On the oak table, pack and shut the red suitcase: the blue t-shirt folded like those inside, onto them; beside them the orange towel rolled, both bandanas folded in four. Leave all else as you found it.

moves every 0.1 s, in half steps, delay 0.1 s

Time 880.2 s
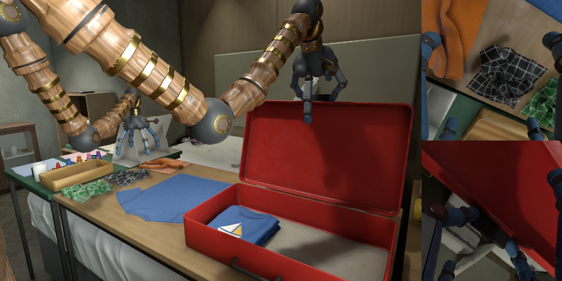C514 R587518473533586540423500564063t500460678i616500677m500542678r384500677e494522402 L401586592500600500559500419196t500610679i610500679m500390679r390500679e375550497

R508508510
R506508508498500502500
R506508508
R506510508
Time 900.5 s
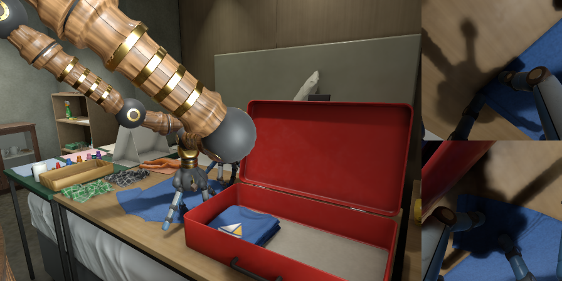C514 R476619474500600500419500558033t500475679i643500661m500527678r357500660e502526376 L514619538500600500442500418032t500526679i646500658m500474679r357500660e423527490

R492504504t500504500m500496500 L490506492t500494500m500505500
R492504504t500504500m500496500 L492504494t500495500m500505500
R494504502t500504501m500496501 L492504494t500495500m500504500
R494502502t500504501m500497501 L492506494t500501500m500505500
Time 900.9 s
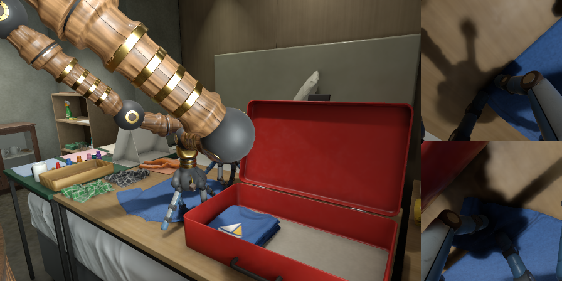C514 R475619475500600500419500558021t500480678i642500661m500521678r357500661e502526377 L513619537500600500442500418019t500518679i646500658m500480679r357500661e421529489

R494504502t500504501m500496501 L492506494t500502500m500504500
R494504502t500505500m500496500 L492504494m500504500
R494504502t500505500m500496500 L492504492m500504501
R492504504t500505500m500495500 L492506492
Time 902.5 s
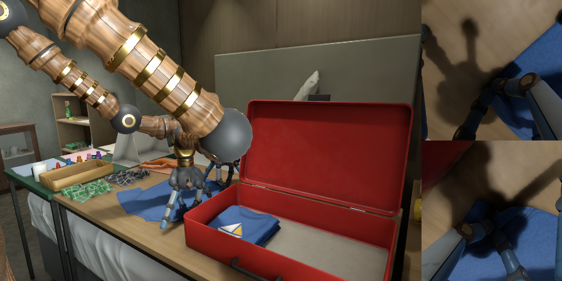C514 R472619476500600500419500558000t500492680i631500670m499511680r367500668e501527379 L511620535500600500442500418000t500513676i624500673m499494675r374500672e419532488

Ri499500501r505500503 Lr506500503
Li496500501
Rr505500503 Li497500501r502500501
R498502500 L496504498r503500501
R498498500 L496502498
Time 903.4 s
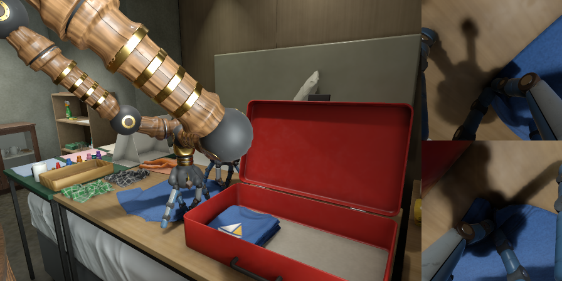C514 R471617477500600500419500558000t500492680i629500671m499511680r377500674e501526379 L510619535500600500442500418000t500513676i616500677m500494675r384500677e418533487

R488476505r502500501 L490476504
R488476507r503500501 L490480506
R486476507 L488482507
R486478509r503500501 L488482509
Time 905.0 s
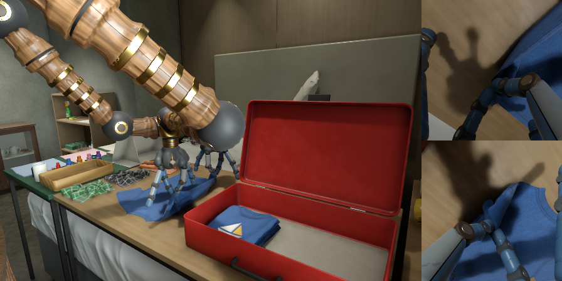C514 R458603487500600500419500558000t500492680i629500671m499511680r385500677e498524392 L499606544500600500442500418000t500513676i616500677m499494675r384500677e410538489

R492498504 L494498504
hold
hold
L498498498
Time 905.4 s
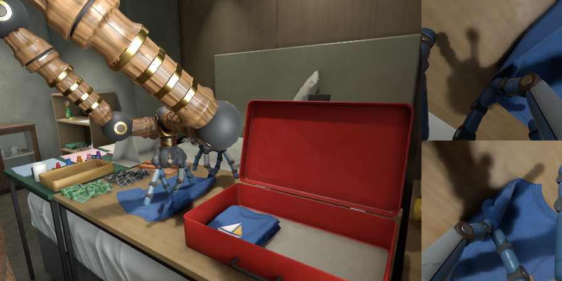C514 R457602488500600500419500558000t500492680i629500671m499511680r385500677e498524392 L499606545500600500442500418000t500513676i616500677m499494675r384500677e410538489

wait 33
R496498500 L496498500
R494500502 L494498502
R490500504 L492498504
R486502505e497496514 L490498506
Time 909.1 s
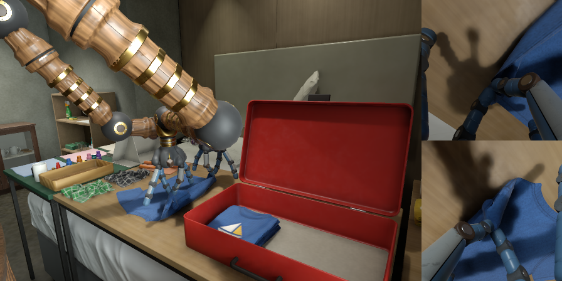C514 R456603488500600500419500558000t500492680i629500671m499511680r385500677e497524393 L498606545500600500442500418000t500513676i616500677m499494675r384500677e409538489

R484502507 L488500507
R484504507 L488502509
R482504509 L488502509
R482504509 L486502509
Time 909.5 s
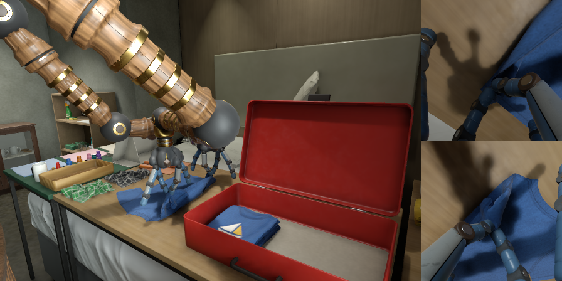C514 R453604490500600500419500558000t500492680i629500671m499511680r385500677e496524397 L496607548500600500442500418000t500513676i616500677m499494675r384500677e408539490

R482506507 L486502509
R484508507 L488504509
R484508509 L490504510
R484508509 L490504510e497496516
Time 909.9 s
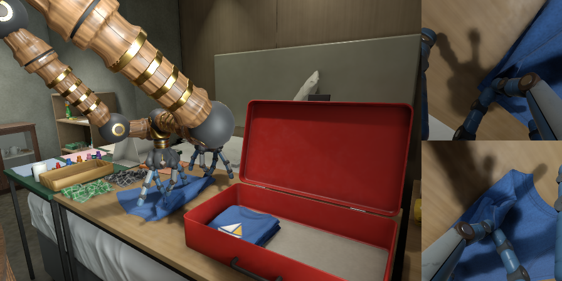C514 R449605492500600500419500558000t500492680i629500671m499511680r385500677e493525400 L493608550500600500442500418000t500513676i616500677m499494675r384500677e406540490

R484508507 L490504508e495496520
R484508507 L490506510e495494518
R486510507 L492506510e497494516
R488512505 L492506508e499494516
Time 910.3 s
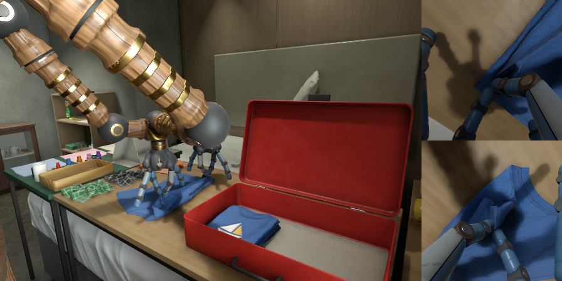C514 R445608495500600500419500558000t500492680i629500671m499511680r385500677e491525402 L491610553500600500442500418000t500513676i616500677m500494675r384500677e404540493

R488512505 L492508508e497494516
R488512505 L492510508e497494516
R488514505 L494510506e499494516
R490516506 L494510506e499492514
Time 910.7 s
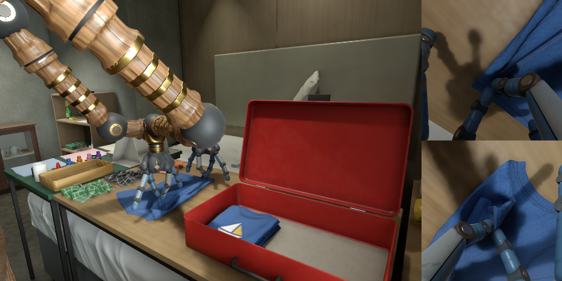C514 R443611496500600500419500558000t500492680i629500671m499511680r385500677e488526404 L489612555500600500442500418000t500513676i616500677m500494675r384500677e402540496

R492514504 L494508506e501492512
R492512502 L494508504
R494508500 L496506502
R496504500 L498504500
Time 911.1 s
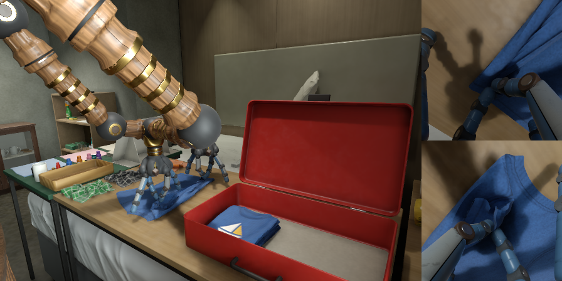C514 R441614498500600500419500558000t500492680i629500671m499511680r385500677e486527406 L488615556500600500442500418000t500513676i616500677m500494675r384500677e402539497

hold
R498500498
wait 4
R500498496
L500496496
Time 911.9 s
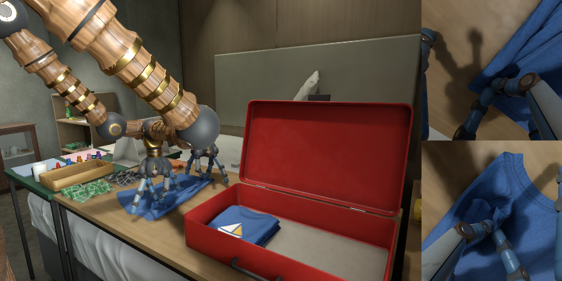C514 R441615498500600500419500558000t500492680i629500671m499511680r385500677e486527406 L488615556500600500442500418000t500513676i616500677m500494675r384500677e402539497

R500498496
hold
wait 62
L502496496
L504494496
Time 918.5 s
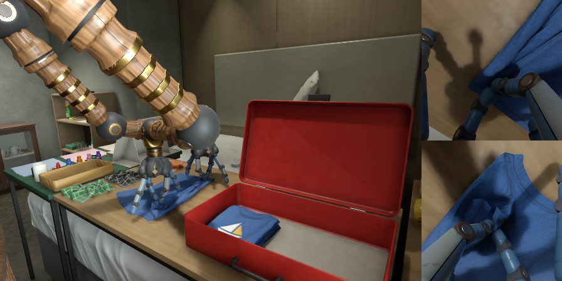C514 R441615498500600500419500558000t500492680i629500671m499511680r385500677e486527406 L488615556500600500442500418000t500513676i616500677m500494675r384500677e402539497

R500498496 L506492494e507490512
R502498496 L508492492
R502500496 L510492492
R502500494 L513494489
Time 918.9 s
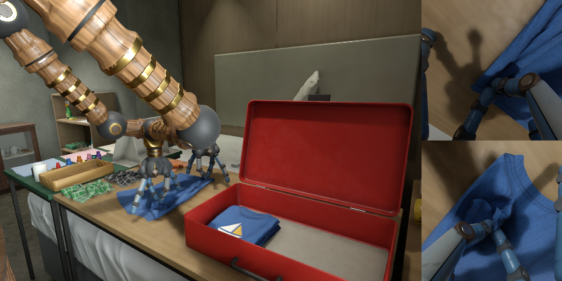C514 R441615498500600500419500558000t500492680i629500671m499511680r385500677e486527405 L490614555500600500442500418000t500513676i616500677m500494675r384500677e403538498

L514494491e512488511
R502498496 L514496491
L512500491
R500500496 L513502489e514486511
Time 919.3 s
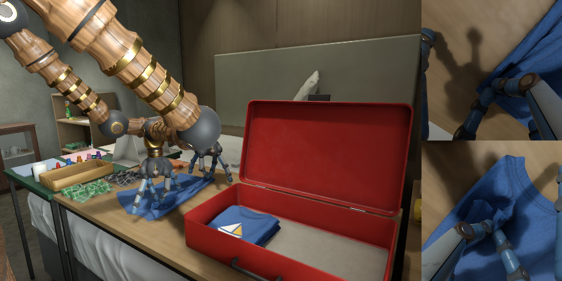C514 R442615497500600500419500558000t500492680i629500671m499511680r385500677e487527405 L493614554500600500442500418000t500513676i616500677m499494675r384500677e404537499

R500502496 L510502490
R500502496 L508504492
R500500496 L506504492
L504500496
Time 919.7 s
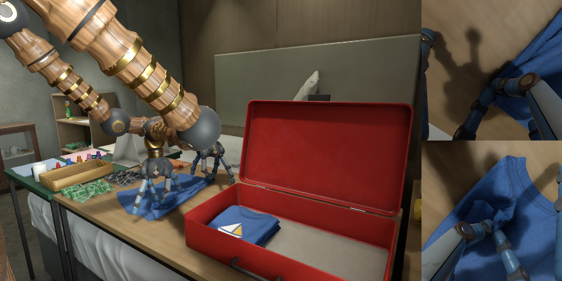C514 R442615497500600500419500558000t500492680i629500671m499511680r385500677e487527404 L496615552500600500442500418000t500513676i616500677m499494675r384500677e405536500

Le505490512
hold
hold
L500498496
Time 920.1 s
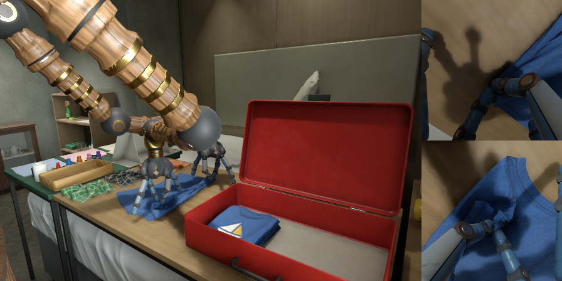C514 R442615497500600500419500558000t500492680i629500671m499511680r385500677e487527404 L496615552500600500442500418000t500513676i616500677m499494675r384500677e405536501

hold
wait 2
Rt500518489r499500500 Lt500491495i501500499m501514491
Rt500507493i505500497m501486489r491500496 Lt500498498i509500495m501504496r491500495
Rt500490498i512500491m501505496r480500489 Lt500509501i522500487m500488501r478500487
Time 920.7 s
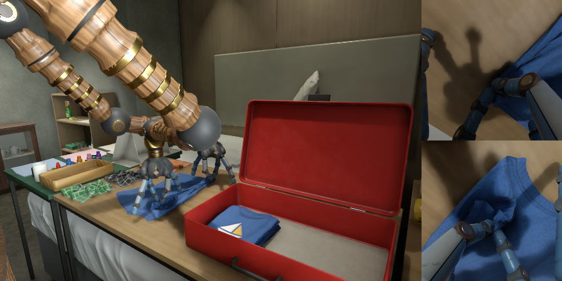C514 R442615497500600500419500558000t500492680i630500671m500511680r383500677e487527404 L496615552500600500442500418000t500513676i616500677m500494675r384500677e405536501

Rt500480500i509500493m500517499r482500489 Lt500516503i522500487m500477504r478500486
Rt500480501i506500495m500521501r484500489 Lt500516503i516500489m500477505r484500489
Rt500487500i506500494m500515502r486500489 Lt500508502i511500491r488500491
Rt500495500i507500494 Lm500495501
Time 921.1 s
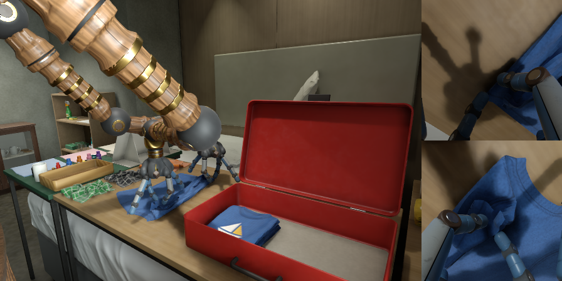C514 R442615497500600500419500558035t500473679i639500663m500527678r362500664e487527404 L496615552500600500442500418037t500529679i640500663m500473678r360500662e405536501

Ri506500495
hold
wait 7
R500498498 L498496498
R500494498 L498492498
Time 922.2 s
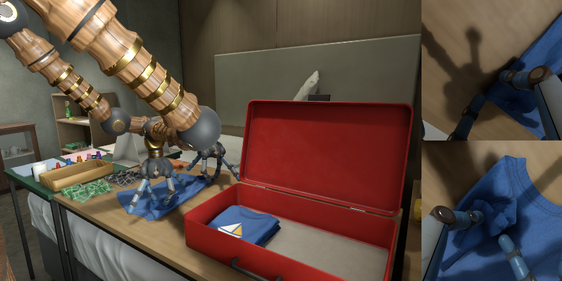C514 R442615497500600500419500558041t500470679i646500657m500530679r354500657e487527404 L496615552500600500442500418040t500530679i645500658m500470679r354500658e405536501

R500490498 L498490498
R500486498 L500484498
R500482496 L500480498
R500476496 L500474498
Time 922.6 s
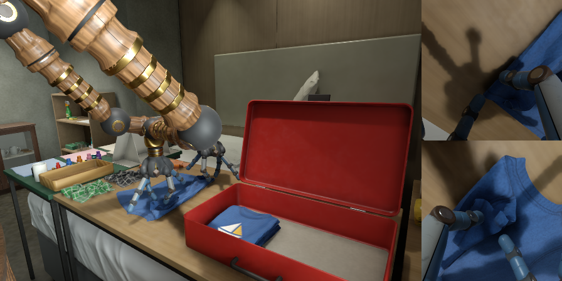C514 R442613497500600500419500558041t500470679i646500657m500530679r354500657e488527404 L496613552500600500442500418040t500530679i645500658m500470679r354500658e405536501

R500472498 L498472496
R498468498 L498468498
R498468498e512484507 L498468498
R500468498 L500466498
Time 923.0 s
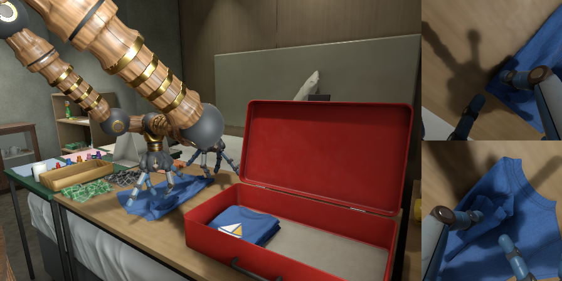C514 R442607497500600500419500558041t500470679i646500657m500530679r354500657e490525405 L496607552500600500442500418040t500530679i645500658m500470679r354500658e404536501

R500468498 L500468498
R500472498 L500470498
R500474498 L498474496
R500480498 L498478496
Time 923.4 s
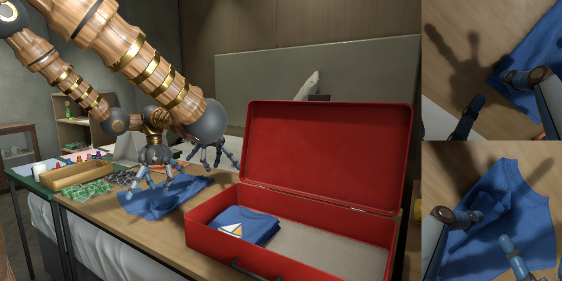C514 R442601497500600500419500558041t500470679i646500657m500530679r354500657e491523405 L496600552500600500442500418040t500530679i645500658m500470679r354500658e404536501

R498486498 L500484498
R498492498
hold
hold
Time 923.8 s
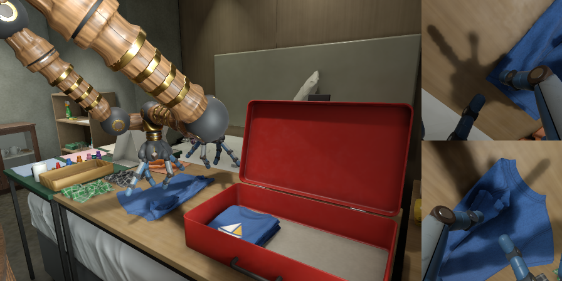C514 R442598497500600500419500558041t500470679i646500657m500530679r354500657e491522406 L496598552500600500442500418040t500530679i645500658m500470679r354500658e405535502

hold
Le501492512
Le495490524
Le493488530
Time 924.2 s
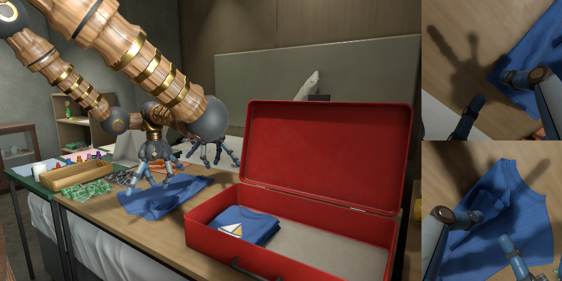C514 R442598497500600500419500558041t500470679i646500657m500530679r354500657e491522406 L496598552500600500442500418040t500530679i645500658m500470679r354500658e403535504

Le493486532
Le493484532
R500498496 Le493482532
Le493480532
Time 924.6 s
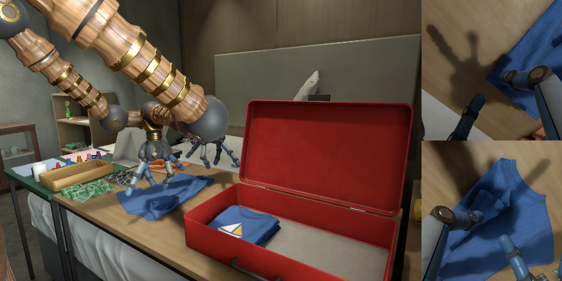C514 R442598497500600500419500558041t500470679i646500657m500530679r354500657e492523405 L496598552500600500442500418040t500530679i645500658m500470679r354500658e400533510

Le495480532
Le495478532
Le495478532
Le496476534
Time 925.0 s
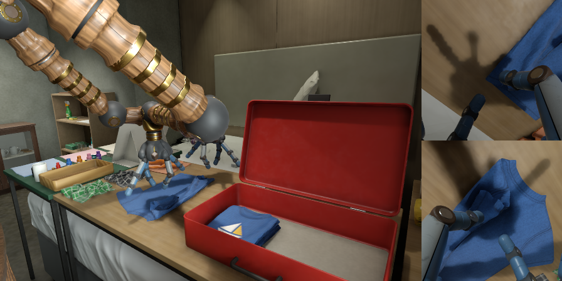C514 R442598497500600500419500558041t500470679i646500657m500530679r354500657e492522405 L496598552500600500442500418040t500530679i645500658m500470679r354500658e398529516

Le497474532
Le499472532
Le499470532
Rt500501500 Lt500498499e501470532
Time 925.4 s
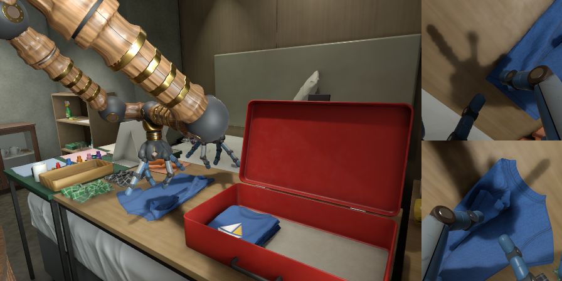C514 R442598497500600500419500558041t500470679i646500657m500530679r354500657e492522405 L496598552500600500442500418040t500530679i645500658m500470679r354500658e395524523

R496498500t500506500m500496500 L498496498498504500500t500497499m500502499
R490498502 L498496498498508500500t500494498i497500503m500507497r502500502
R482498505m500495500 L496498496500514500500t500499499i501500500m500502499r501500500e504490506
R476498509t500502499m500498499 L496498498500520500500t500497499i497500503m500506498r502500502
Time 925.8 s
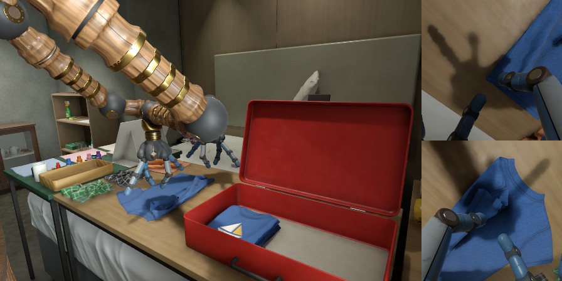C514 R440598498500600500419500558032t500475679i646500657m500526679r354500657e490523407 L496598552500600500438500422031t500525677i645500659m500475677r356500659e394522526

R469498515t500507497i496500503m500491496r504500503 L496498500500524500500t500501501i501500499m500498501r499500498
R463500516t500502499i499500500m500498499r500500501 L494498502500528500500t500497499i499500501m500503499r498500499
R463500516t500504499i497500502m500494498r503500502 L492498502500530500500t500503501i502500498m500496502r495500496
R463500516t500506497i494500505m500491496r506500505 L492498502500530500500r496500497
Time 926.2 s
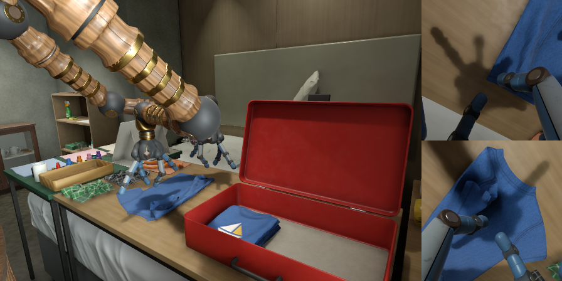C514 R433599502500600500419501558022t500479677i643500659m500521677r356500659e486522413 L495598553500600500423500437030t500525677i644500660m500475677r356500660e393521528

R463500518i493500506m500490496r508500506 L492498500500530500500
R463498518t500494503i504500497m500506504r496500497 L492500498500530500500i503500497
R465500518t500492504i507500494e481490531 L492500500500530500500
R465500520 L492500502500530500500i504500496
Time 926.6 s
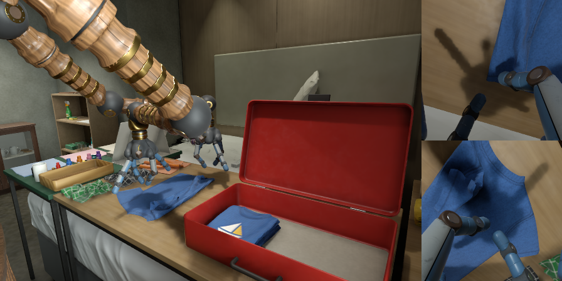C514 R425599506501600500419501558023t500478678i643500660m500521678r357500660e481521419 L493599553500600500410500457036t500528678i643500660m500472678r355500658e392521529

R465500520m500503501 L492502502500530500500e499488512
R465500518r499500499 L490502502500530500500
R467500521 L490500504500530500500
R467502521502498500500 L490500502500528500500
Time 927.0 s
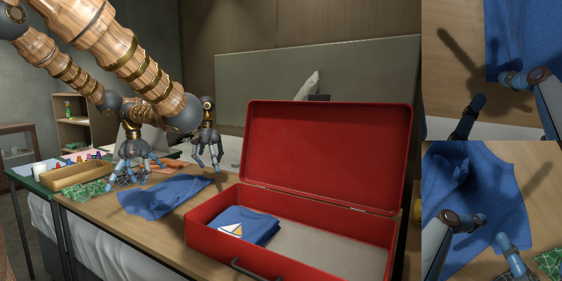C514 R417599512500600500419501558027t500477679i646500657m500523679r354500658e475520425 L491600555500600500402500479036t500528679i643500660m500472678r355500659e390519532

R469502521 L490502502500528500500
R469500521 L490504502500530500500
R469500523 L490504502500530500500e499484512
R469502525 L490504502500530500500e499474520
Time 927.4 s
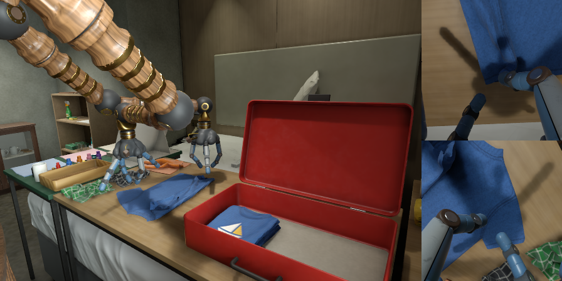C514 R410600517500600500418501558027t500477679i646500657m500523679r354500658e468519431 L489601555500600500400500502036t500528679i643500660m500472678r355500659e388518533

R469504523 L490504504500530500500e499470524
R471506523 L490506504500530500500e499476520
R471506523 L488506503500530500500e499480516
R471506525 L488506501500530500500e499484512
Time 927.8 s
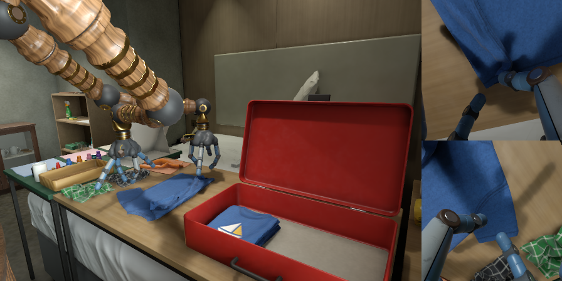C514 R404602523500600500418501558027t500477679i646500657m500523679r354500658e461516437 L487603557500600500403500525036t500528679i643500660m500472678r355500659e386513538

R471508525 L488506501500530500500e500488508
R471510525 L488508501500530500500
R473512523 L488516503500528500500e502492504
R475512521 L488528503500526500500e506492504
